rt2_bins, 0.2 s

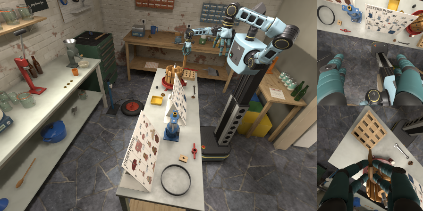R 417 -440 315, 0 0 -100, -53 85 0, 6, tips 19 -11 130, 19 12 130, -19 12 131, -19 -11 131. L 369 257 645, 0 0 -100, 0 -100 0, 112, tips 19 66 131, 19 -66 131, -19 -66 131, -19 66 131. Base. Camera 802 1225 1022, -6 -75 -66, -100 3 6

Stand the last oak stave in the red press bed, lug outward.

0 158 143 156 127 129 74 255 128 128 128 128 128 128 128 128 128 128 128 128 128 128 128 128 128 128 0 128 128 128 128 128 128 128 128 128 128 128 128 128 128 128
